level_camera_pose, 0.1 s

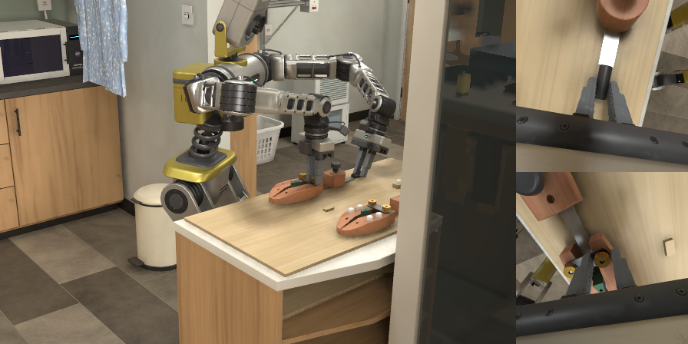R 162 651 1809, 0 100 0, 49 0 -87, 28. L 314 687 1966, -33 91 -27, -64 0 77, 17. Base. Camera 712, 0 33 94, 100 -1 0
R541663702500600500549500413028 L579672742467591473436500577017 B500500500

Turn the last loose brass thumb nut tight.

R541663702500600500584500446028 L579672742467591473436500577012
